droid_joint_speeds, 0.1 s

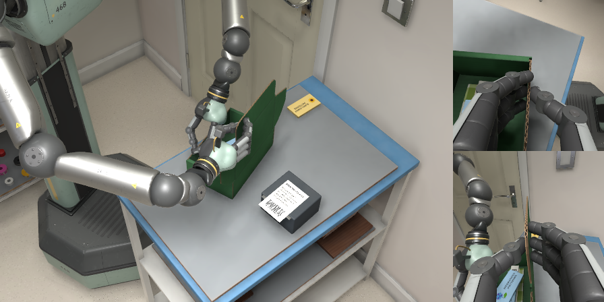R joints 50 26 -47 61 -63 40 109, 619 0 1054, -1 100 -8, 100 1 1, 0, tips 0 -8 144, 23 7 146, 0 7 146, -23 8 146. L joints 58 42 -91 98 -36 4 136, 471 11 869, 1 -70 -71, -100 -2 0, 0, tips 0 8 144, 23 -3 146, 0 -7 147, -23 -8 146. Torso joints 826. Base. Camera 1091 -815 2137, -33 53 -78, 85 53 0

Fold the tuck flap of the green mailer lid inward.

[-0.03, 0.03, -0.01, 0.06, 0.06, 0.00, -0.14, 1.00, 0.000, 0.000, 0.000, 0.000, 0.000, 0.000, 0.000, 0.000, 0.000, 0.000, 0.000, 0.000, 0.00, 0.00, 0.00, 0.00, 0.00, 0.00, 0.00, 1.00, 0.000, 0.000, 0.000, 0.000, 0.000, 0.000, 0.000, 0.000, 0.000, 0.000, 0.000, 0.000, 0.000, 0.000, 0.000, 0.00]
